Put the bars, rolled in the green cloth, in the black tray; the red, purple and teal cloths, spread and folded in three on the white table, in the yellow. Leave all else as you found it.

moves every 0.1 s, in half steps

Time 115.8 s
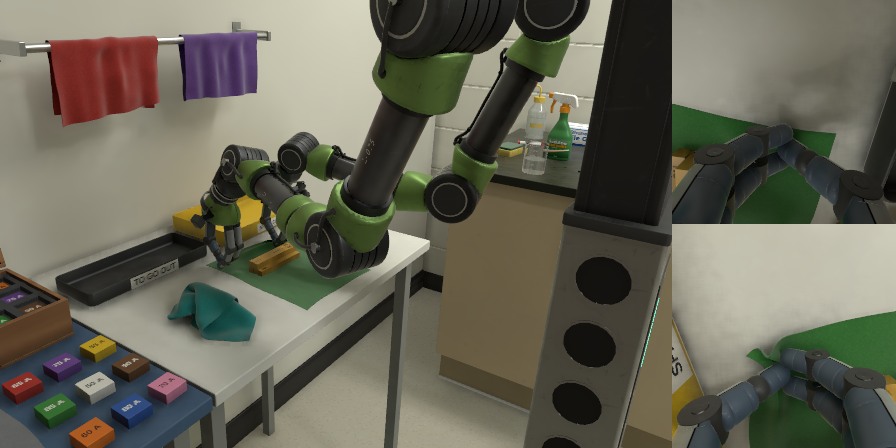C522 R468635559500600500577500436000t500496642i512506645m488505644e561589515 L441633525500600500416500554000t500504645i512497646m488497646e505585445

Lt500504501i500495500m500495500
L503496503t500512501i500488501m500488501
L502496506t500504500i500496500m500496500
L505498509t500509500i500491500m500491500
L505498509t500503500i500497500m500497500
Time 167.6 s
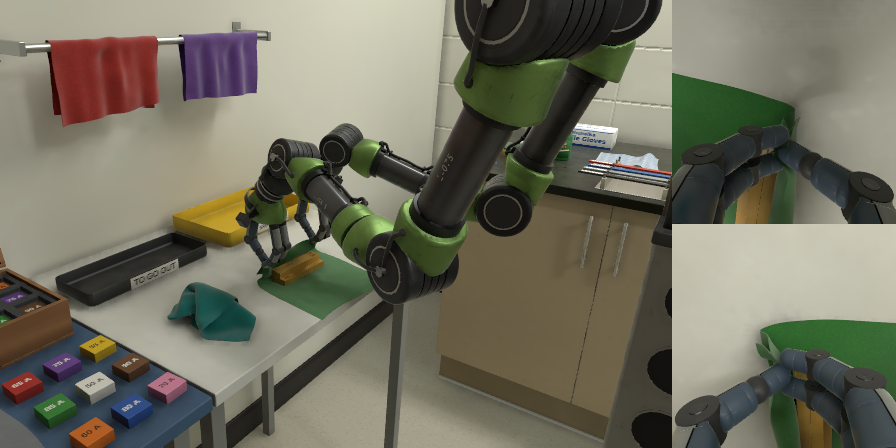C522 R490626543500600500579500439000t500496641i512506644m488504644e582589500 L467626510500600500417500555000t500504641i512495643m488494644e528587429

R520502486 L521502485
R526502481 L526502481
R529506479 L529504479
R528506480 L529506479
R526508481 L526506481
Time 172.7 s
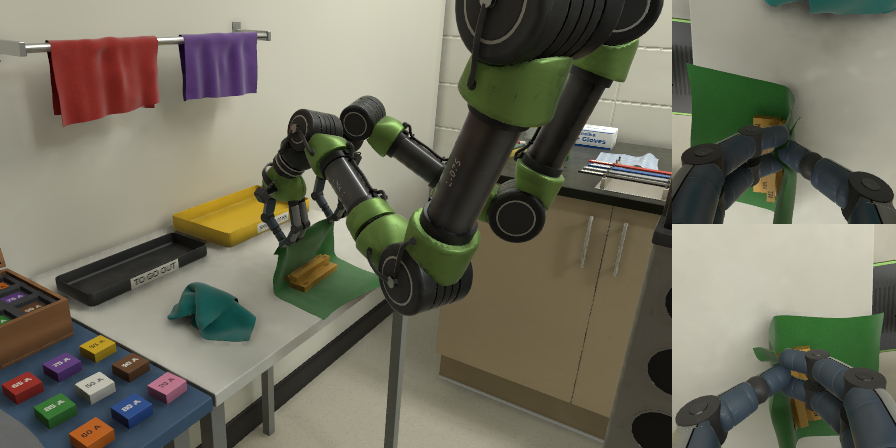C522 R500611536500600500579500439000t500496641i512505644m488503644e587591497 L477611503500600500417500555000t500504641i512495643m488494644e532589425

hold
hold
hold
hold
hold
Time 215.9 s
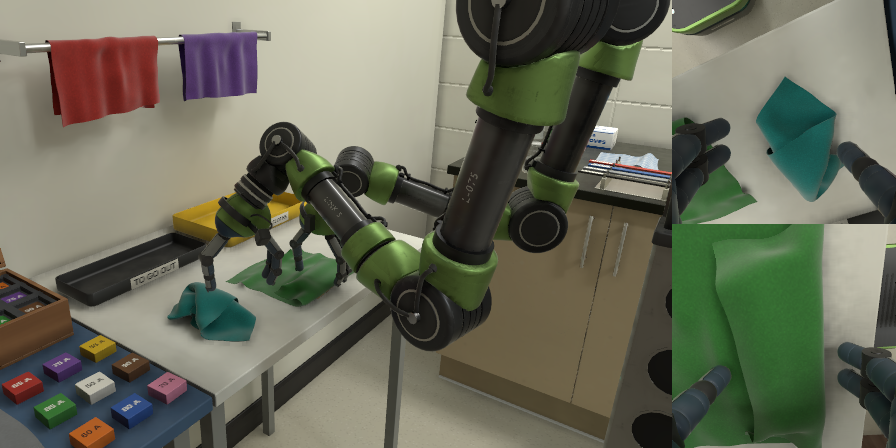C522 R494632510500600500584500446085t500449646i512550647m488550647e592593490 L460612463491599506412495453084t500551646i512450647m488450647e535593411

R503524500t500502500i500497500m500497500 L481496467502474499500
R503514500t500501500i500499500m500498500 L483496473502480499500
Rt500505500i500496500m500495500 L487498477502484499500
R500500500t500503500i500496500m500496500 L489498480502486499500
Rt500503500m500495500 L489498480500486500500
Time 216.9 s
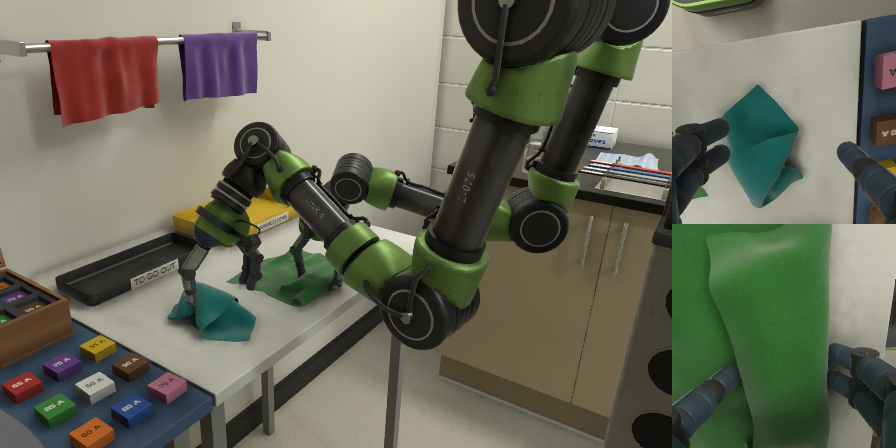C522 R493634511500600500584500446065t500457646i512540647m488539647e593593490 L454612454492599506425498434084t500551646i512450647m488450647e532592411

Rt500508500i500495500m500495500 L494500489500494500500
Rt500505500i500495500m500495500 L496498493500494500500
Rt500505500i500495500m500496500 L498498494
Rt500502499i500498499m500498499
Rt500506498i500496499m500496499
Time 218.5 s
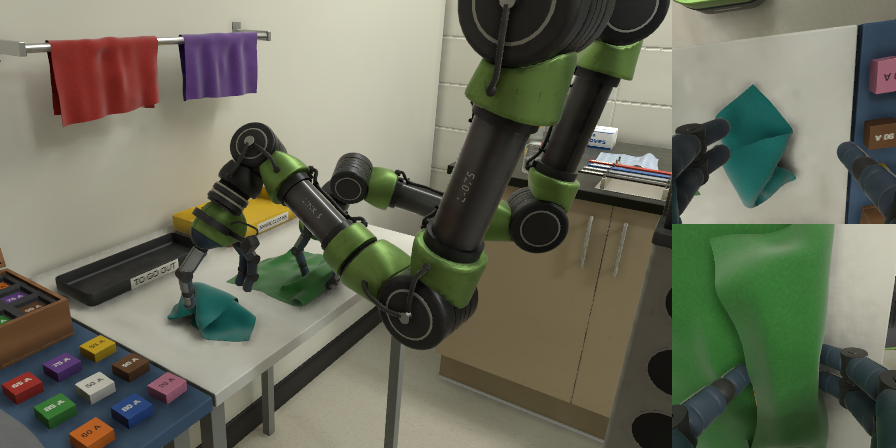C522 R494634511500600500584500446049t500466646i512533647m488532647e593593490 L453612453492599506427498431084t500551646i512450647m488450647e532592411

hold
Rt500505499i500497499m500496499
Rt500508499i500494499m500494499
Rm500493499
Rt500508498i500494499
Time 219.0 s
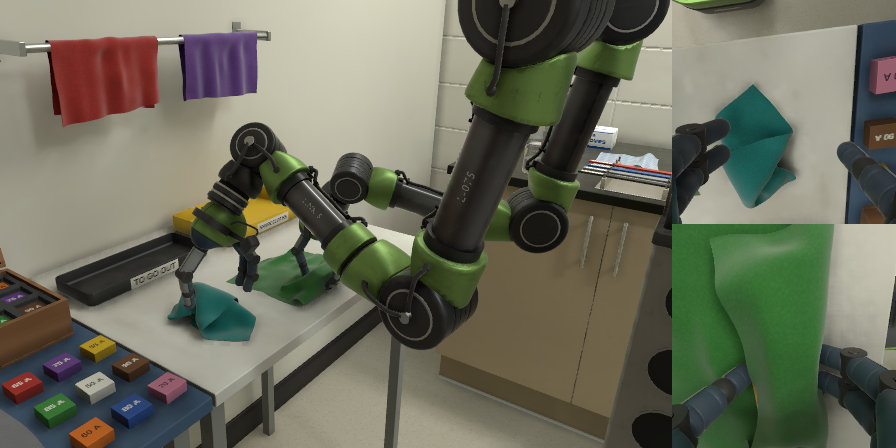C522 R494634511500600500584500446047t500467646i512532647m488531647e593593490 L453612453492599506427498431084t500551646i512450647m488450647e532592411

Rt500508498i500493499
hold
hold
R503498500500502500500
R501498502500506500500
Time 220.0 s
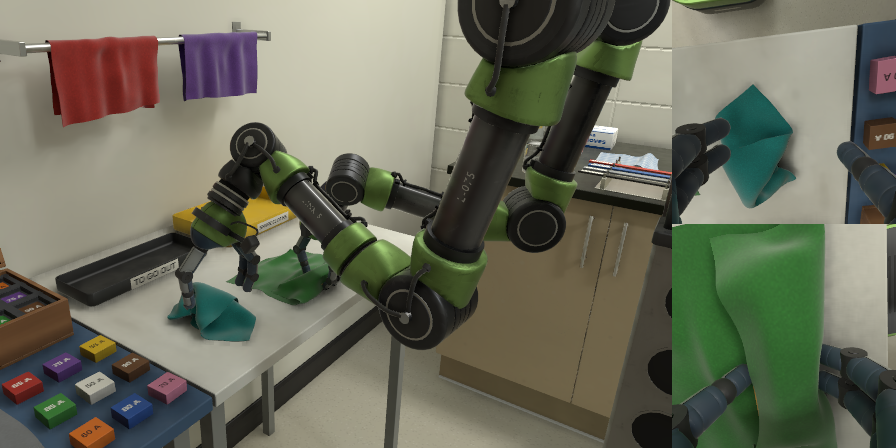C522 R493634511500600500573500432047t500468645i512532647m488531647e591593490 L453612453492599506427498431084t500551646i512450647m488450647e532592411

R498498504500538500500
R498498504500542500500
R498498504500544500500
R498496504501546502500
R498496504501546502500
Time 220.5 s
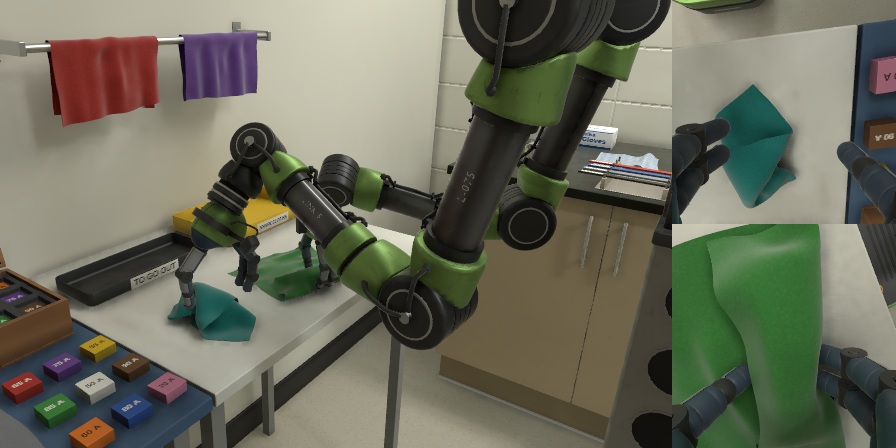C522 R492634512499600500548501412047t500468645i512532647m488531647e587591490 L453612453492599506427498431084t500551646i512450647m488450647e532592411

R498498504501544502500 L503498500
R498498504501542502500
R498498504501540502500
R500498503500538500500
R500498503498538501500
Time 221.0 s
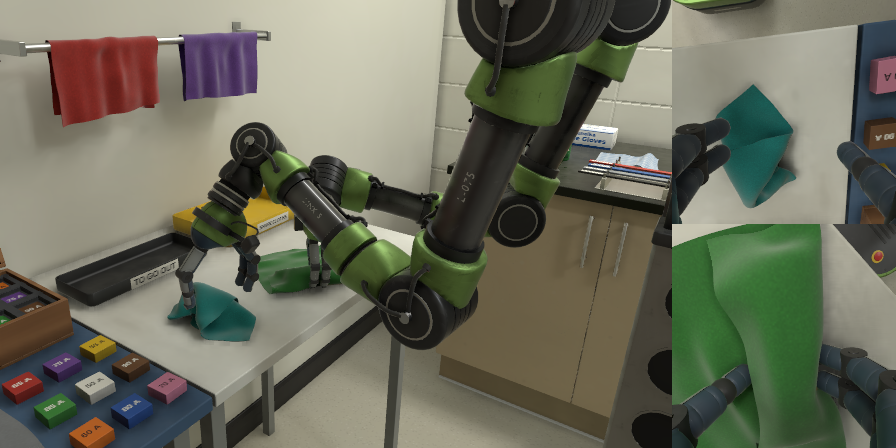C522 R491634513498600501518501402047t500468645i512532647m488531647e582590490 L453612453492599506427498431084t500551646i512450647m488450647e532592411

R500498503500540503500
R501498504500542503500
R500496503500544503500
R501498504500544503500
R501498502501544504500
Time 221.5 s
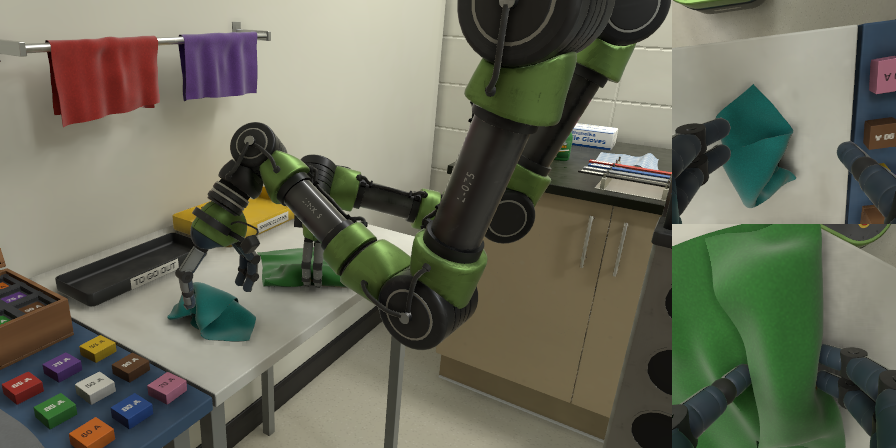C522 R491634514497600501486501401047t500468645i512532647m488531647e577588490 L453612453492599506427498431084t500551646i512450647m488450647e532592411

R500498503501544504500
R501498502500542503500
R503498503500540503500
R503498503501536502500
R501498502501532502500
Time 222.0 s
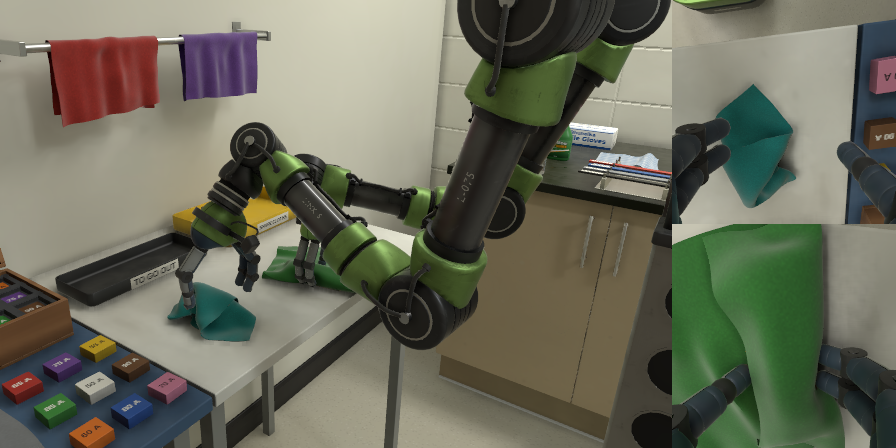C522 R491634515495600503457501410047t500468645i512532647m488531647e573586491 L453612453492599506427498431084t500551646i512450647m488450647e532592411

R501498502500526503500
R500496500500518503500
R501498502498512501500
R503498500500506500500
R503498500500504500500
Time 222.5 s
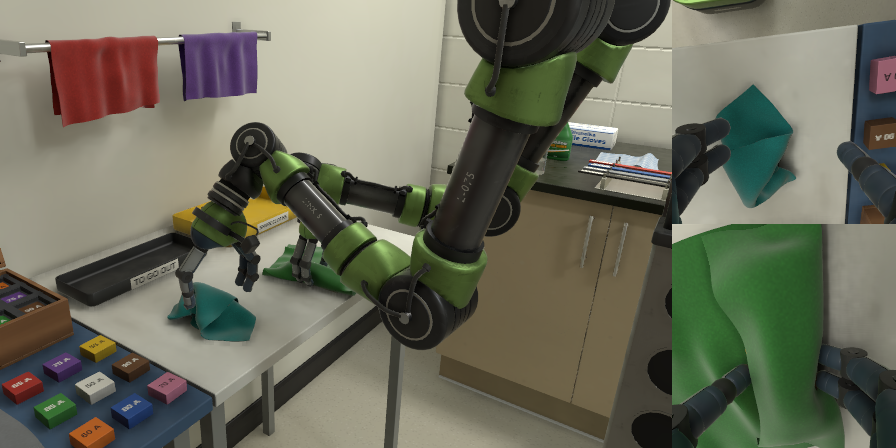C522 R491634515494600504446500416047t500468645i512532647m488531647e571585491 L453612453492599506427498431084t500551646i512450647m488450647e532592411

hold
hold
hold
R498498501
R495498504
R489498506
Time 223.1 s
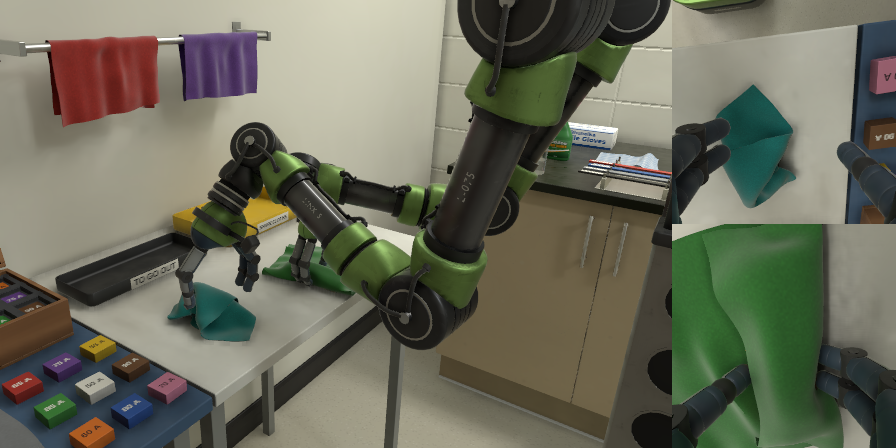C522 R490634515494600504446500416047t500468645i512532647m488531647e570585491 L453612453492599506427498431084t500551646i512450647m488450647e532592411

R484498508501502502500
R478498511501504502500
R473498514
R471498516501504502500
R470498514500504503500
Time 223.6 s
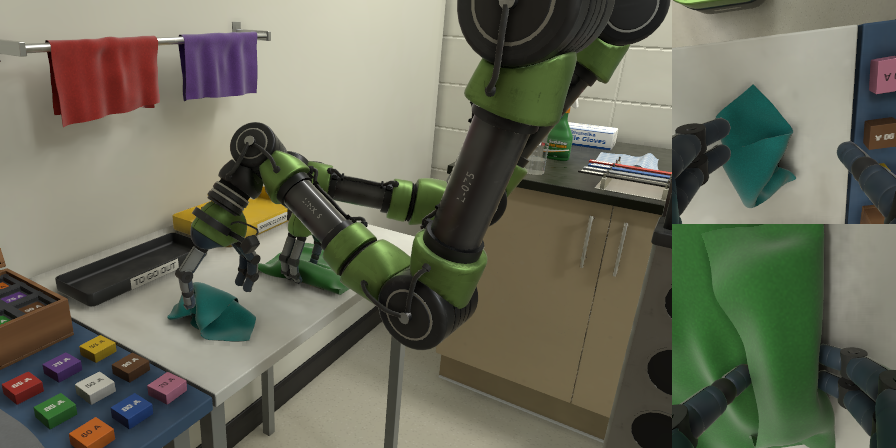C522 R484634518494600505444500417047t500468645i512532647m488531647e565582492 L453612453492599506427498431084t500551646i512450647m488450647e532592411

R473498514500504503500
R475498513500506503500
R477498513501506502500
R477496513501508502500
R479496515501510502500
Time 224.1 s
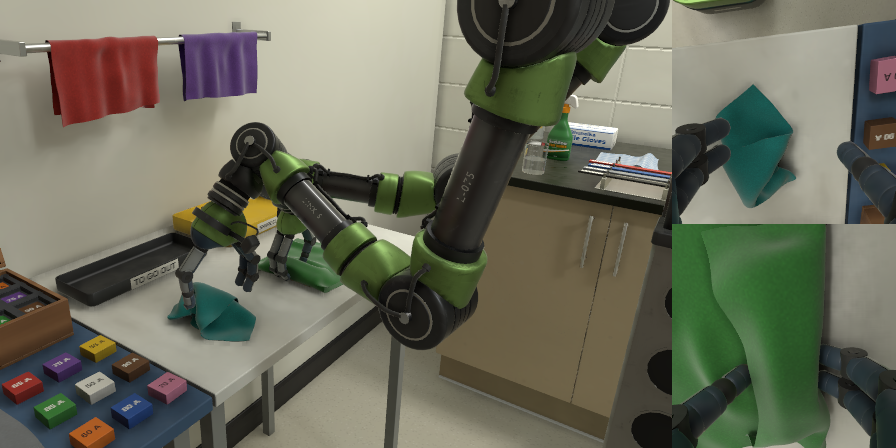C522 R479634521493600505440500420047t500468645i512532647m488531647e559578494 L453612453492599506427498431084t500551646i512450647m488450647e532592411

R477496516500512503500
R477498516500514503500
R479498515500514503500
R482498512500512503500
R483498511500510503500
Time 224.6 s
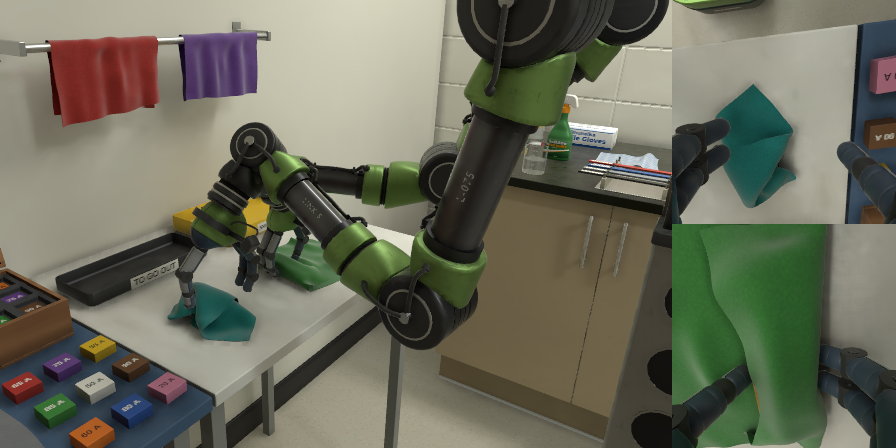C522 R473634524492600505433499426047t500468645i512532647m488531647e552574496 L453612453492599506427498431084t500551646i512450647m488450647e532592411

R486498509500508503500
R492498506501506502500
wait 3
Rm500493498
Rt500505499i500495499m500495499
Rt500501500i500499500m500499499
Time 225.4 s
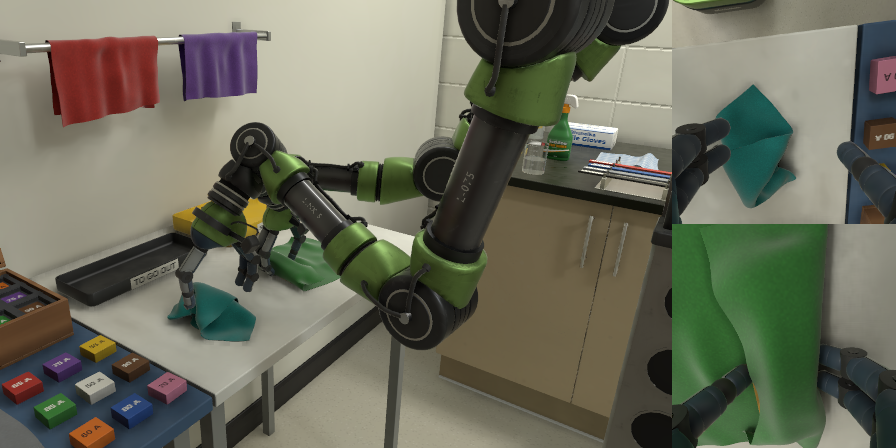C522 R472634525492599506430499428047t500468645i512532647m488531647e550571497 L453612453492599506427498431084t500551646i512450647m488450647e532592411

Rt500498500i500501500m500502499
Rt500498500i500502500m500503499
Rt500498500m500502500
Rt500496500i500504500m500504500
Rt500497500i500503500m500503500
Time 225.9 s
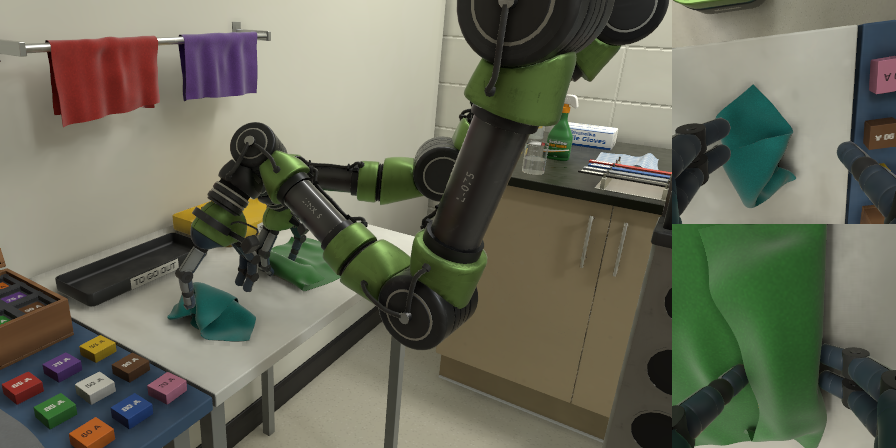C522 R472634525492599506430499428053t500464645i512534647m488534646e550571497 L453612453492599506427498431084t500551646i512450647m488450647e532592411

Rm500502500
hold
Rt500498500i500503500m500502500
hold
R502496499i500502500m500502500
hold
Rt500497500i500503500m500503500
R503498500
hold
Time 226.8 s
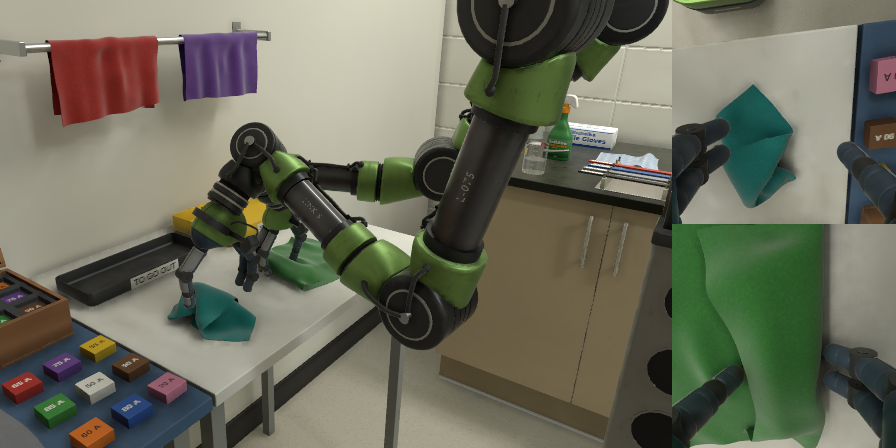C522 R472634525492599506430499428064t500459645i512540647m488540646e550571497 L453612453492599506427498431084t500551646i512450647m488450647e532592411

hold
Rt500497500i500503500m500503500
hold
R503494500t500497500i500503500m500503500
R504482502 L501498502
R507468502500498500500t500498500i500502500m500502500 L501498504
R510454502501494502500 L500498510
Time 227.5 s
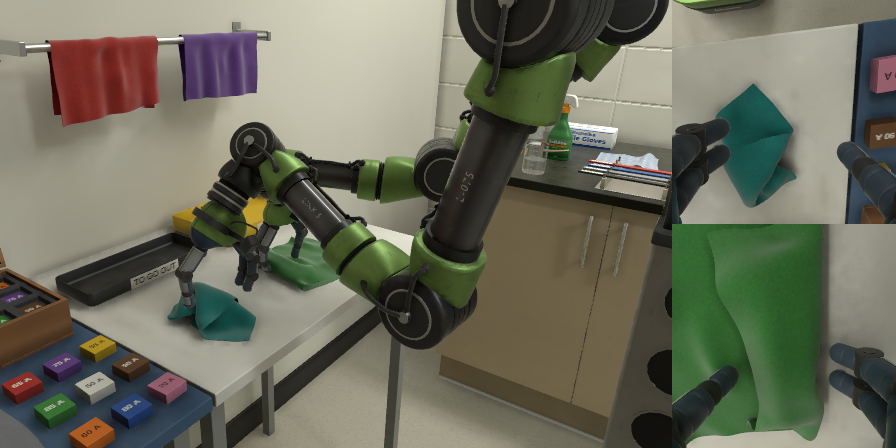C522 R472630526491599506431498428072t500455645i512544647m488544646e550572497 L453612453492599506427498431084t500551646i512450647m488450647e531592411

R514448501501492502500t500498500i500502500m500502500 L500498516
R515450503503490503500m500502500 L500498518
R519456505503490500500t500498500i500502500m500503500 L501498520
R524466511503486500500 L502498524
R533474515503482500500t500498500i500503500m500503500 L504500533i500501500
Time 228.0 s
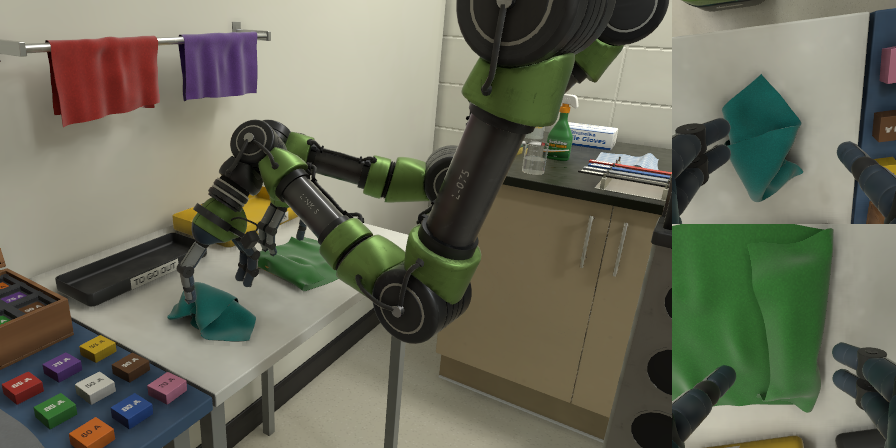C522 R476621527490599507437499422077t500453645i512546647m488546646e555575496 L453612458492599506427498431084t500551646i512450647m488450647e530591413

R542478523503476500500t500498500i500502500 L508500545i500501500
R551480528506472501500t500497500i500503500m500502500 L512498555500498500500i500501500
R559480534507468499500 L513498564i500499500
R566482536507464499500t500497500i500502500m500502500 L516500570499498498500i500501500
R571484540507462499500 L518500576t500499500i500501500m500501500
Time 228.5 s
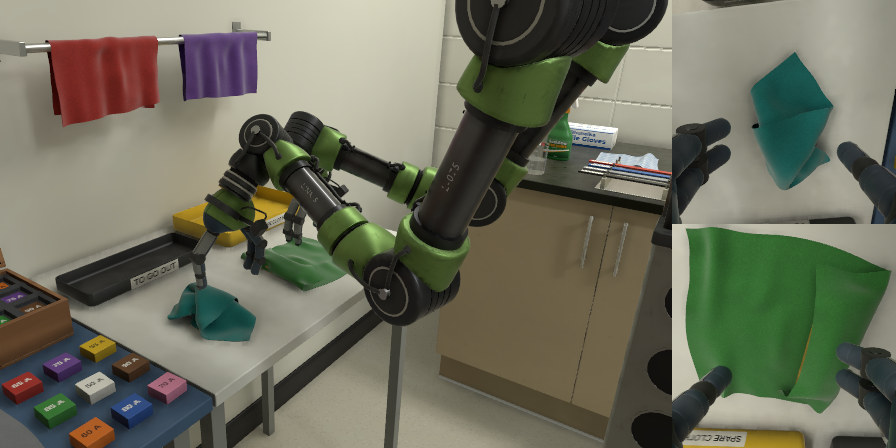C522 R487617534488599508457502410083t500449645i512549647m488549646e567583496 L455612471492600505428498431084t500551646i512450647m488450647e527589420

R573486541507460499500t500498500i500502500m500503500 L521500579i500501500
R573488539507458499500i500502500 L521500579500500497500
R572490537509458498500t500498500i500503500m500503500 L521500579
R569492534509458498500 L521502576500500497500
R562492529509460498500t500498500i500503500m500502500 L521502573499500498500
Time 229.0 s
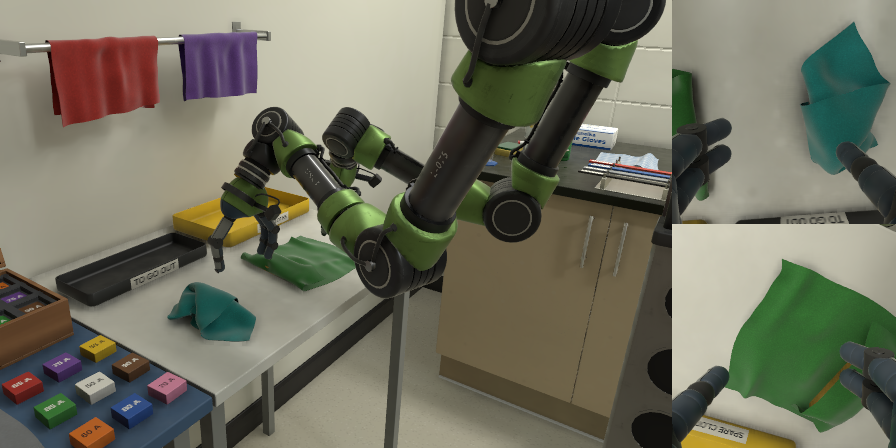C522 R502615542486599509487508401088t500447645i512552647m488552646e584590496 L459613488494600504428499430083t500551646i512451647m488450647e524585430

R557496523506462498500t500498500i500502500 L522504568499498498500
R551498518506462498500t500498500i500502500m500502500 L520504566
R550500514507462496500 L522508565t500496500i500504500m500503500
R549500512509460498500t500498500i500502500m500502500 L522512565t500501500i500501500m500500499
R549500509509458498500 L523516566502500499500t500500499m500501500
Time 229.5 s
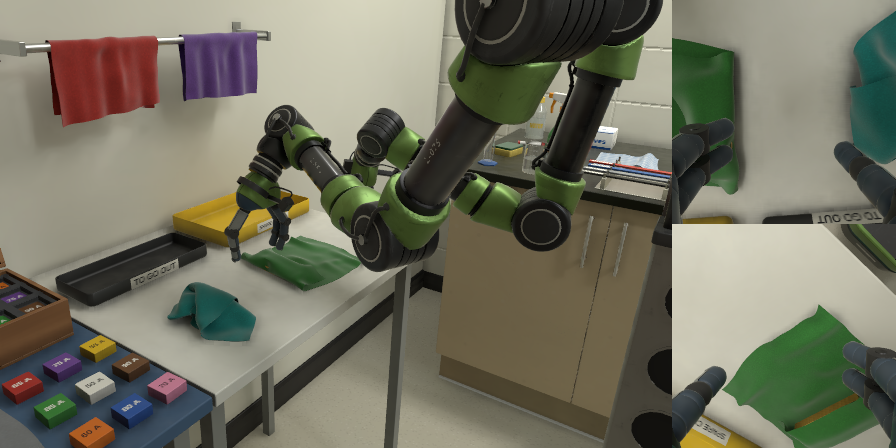C522 R513614546485598510517513402093t500445645i512554647m488554646e598593493 L464615503494600503429498430080t500550646i512453647m488452646e523580440

R550502508509456498500t500498500m500502500 L524518568t500501500
R548502505509456498500i500501500 L526520567499498498500i500499500
R546502506509456498500i500502500m500502500 L525522565
R542502504509460498500t500499500 L524522561
R539502504507462496500t500498500m500502500 L522522555t500499500
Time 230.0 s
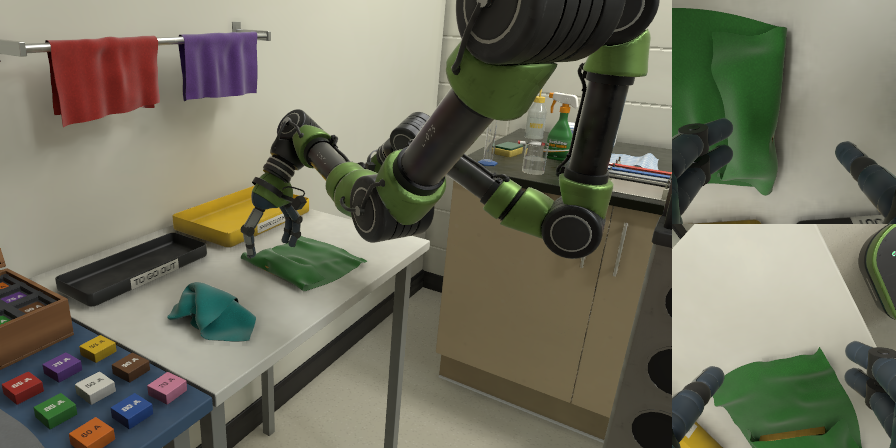C522 R523615548484598511548518414096t500443645i512556647m488556647e611595488 L469620518495600502429498429081t500550646i512452647m488452647e522573450

R534502501506466498500 L518520547
R530500502506472498500t500498500i500502500m500502500 L514518540502498499500
R523500499504480499500 L511512530
R514500499503486500500 L508508519
R509500498 L505504509
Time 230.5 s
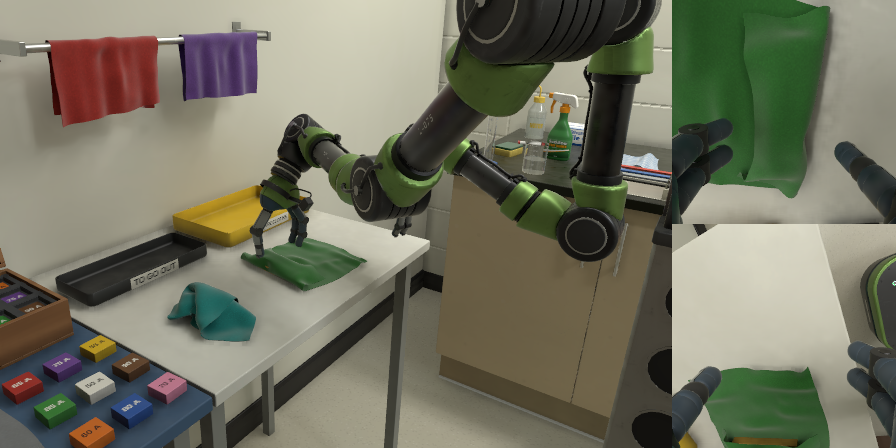C522 R528615549483598512562520425100t500441645i512558647m488558647e617594484 L471623525496600503430499429080t500549646i512452647m488452647e522568457

hold
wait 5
R499500496 L499498496
hold
hold
hold
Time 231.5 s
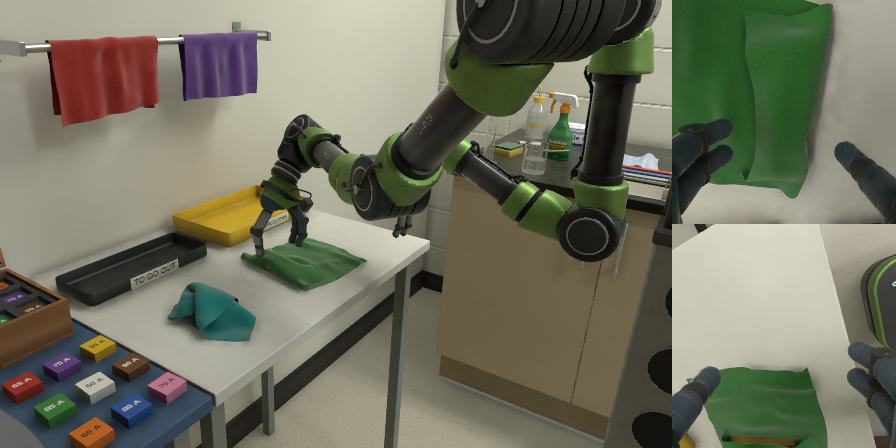C522 R528616548483598511563520425100t500441645i512558647m488558647e617594484 L471623525496600503430499429080t500549646i512452647m488452647e522568457

L502506496i500501500
L502516496
L502530499t500496500i500503500m500503500
L502538499499500498500t500498500i500501500m500502500
L502540499t500497500i500503500m500503500
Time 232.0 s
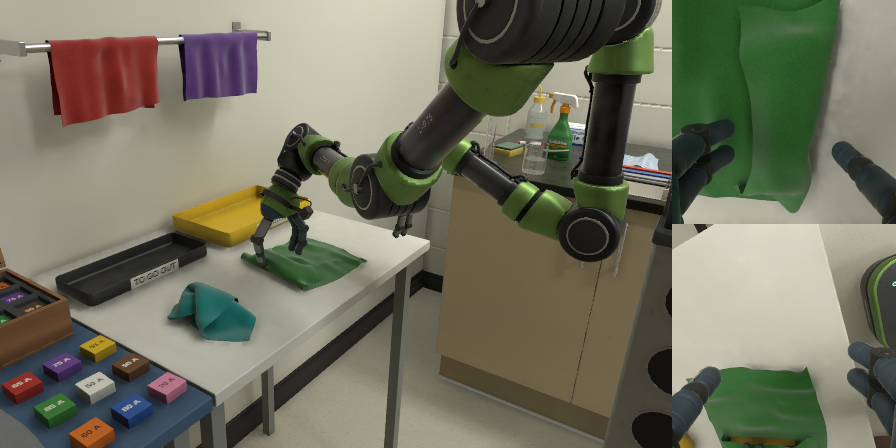C522 R528616548483598511563520425100t500441645i512558647m488558647e617594484 L471629525496600502430499429076t500547646i512454647m488454647e521567458

L502538499i500502500
L502528499500500497500t500496500i500503500m500503500
L502516499t500497500i500503500m500503500
Lt500497500
Lt500497500i500503500m500503500
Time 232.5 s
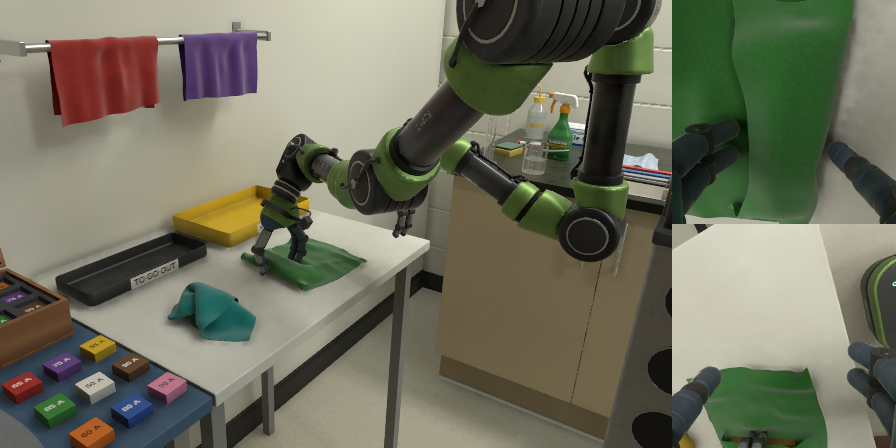C522 R528616548483598511563520425100t500441645i512558647m488558647e617594484 L472634526498600502430500429068t500543646i512458647m488458647e521566459

Lt500497500
L500498497499500498500t500494500i500505500m500505500
Lt500499500i500501500m500501500
Lt500496500i500504500m500503500
L500498497i500503500m500503500
Li500502500m500502500
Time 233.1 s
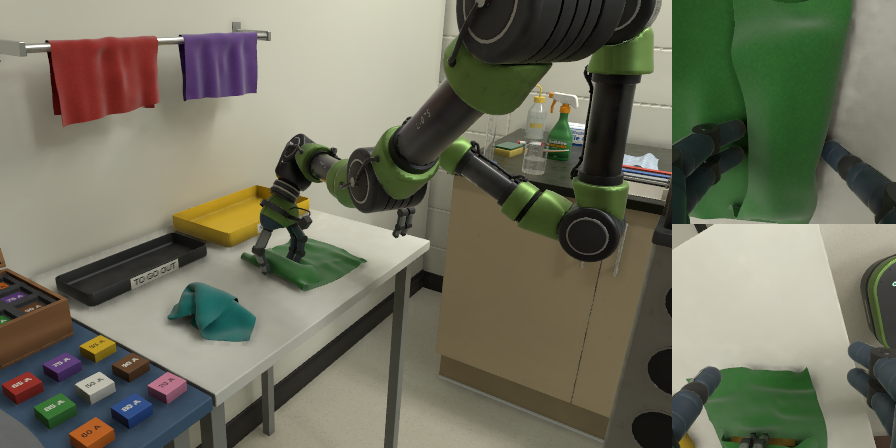C522 R528616548483598511563520425100t500441645i512558647m488558647e617594484 L472634526498600501430500429059t500538646i512462647m488461647e520565459

Lt500494499i500504500m500505500
Lt500497500i500505500m500505500
Lt500497500i500503500m500503500
Li500503500m500503500
Lt500497500
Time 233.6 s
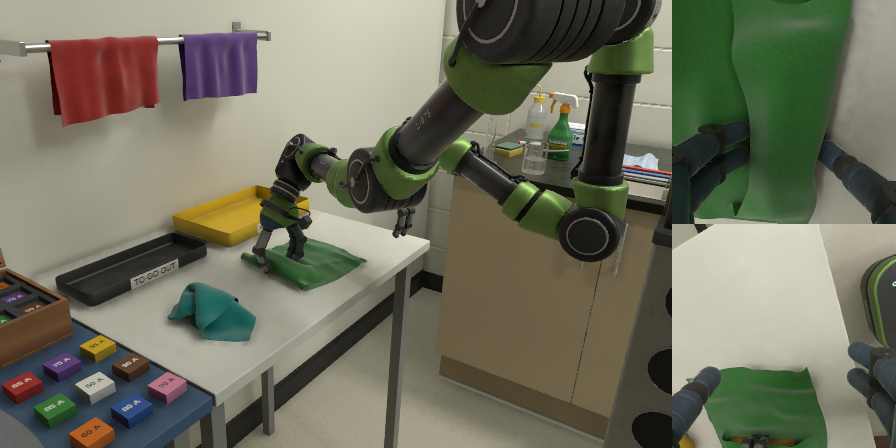C522 R528616548483598511563520425100t500441645i512558647m488558647e617594484 L472634526498600501430500429051t500534645i512466647m488466647e520565459

Lt500493499i500505499m500505499
hold
Lt500495499
Lt500497500i500503500m500503500
Lt500498500i500502500m500502500
hold
Lt500498500m500501500
Lt500499500i500501500
Lt500497500i500502500m500502500
Lt500494498i500505499m500505499
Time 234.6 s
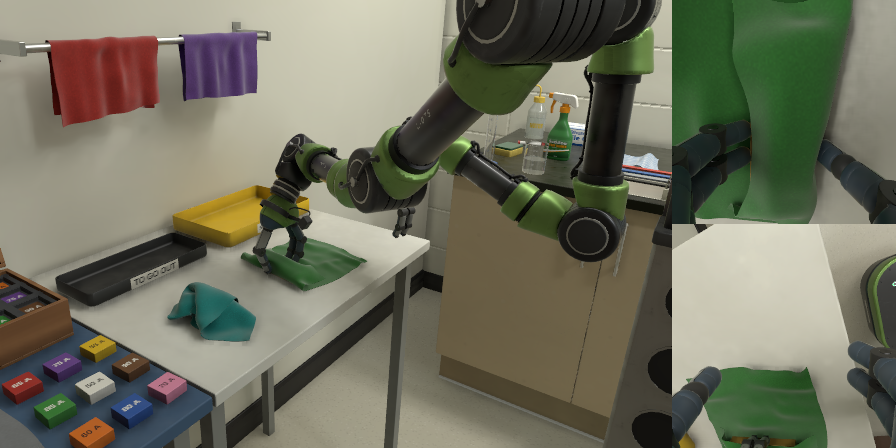C522 R528616548483598511563520425100t500441645i512558647m488558647e617594484 L472634526498600501430500429048t500532646i512467647m488467647e520565459

Lt500492498i500507499m500506499
Lt500492498m500507499
hold
hold
L499498498499504498500
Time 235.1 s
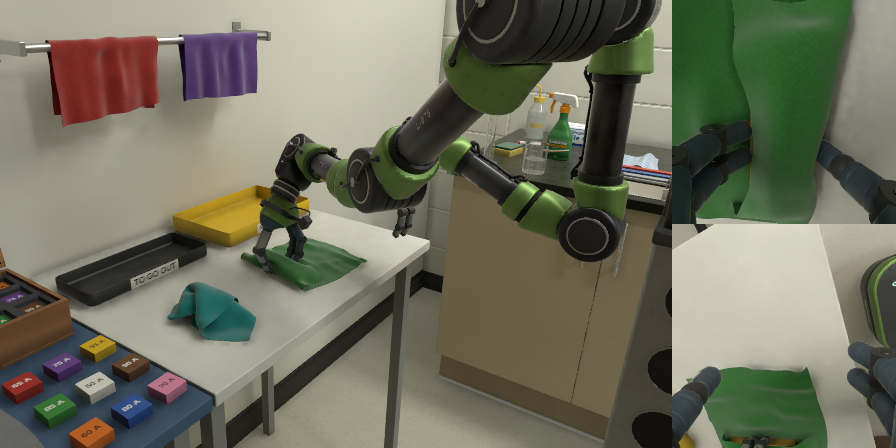C522 R528616548483598511563520425100t500441645i512558647m488558647e617594484 L472634526498600501430500429046t500531645i512467646m488468647e520565459

L498500501499508498500
L495498504499516498500
L494500505500522500500
L492500509500528500500
L490500510499532498500
